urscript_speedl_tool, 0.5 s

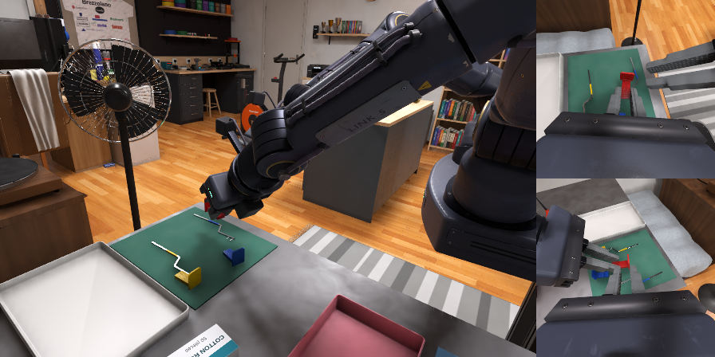R -61 246 545, -63 63 -45, -58 0 81, 16. L -77 278 498, -43 73 53, 78 1 62, 15. Camera 356, 2 39 92, 100 -4 0

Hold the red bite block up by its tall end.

speedl(in_tool([0.004, -0.003, 0.008, 0.01, -0.01, -0.01]), a=5) # right
rq_move(219) # right
speedl(in_tool([-0.010, 0.017, -0.013, -0.04, -0.01, 0.02]), a=5) # left
rq_move(254) # left
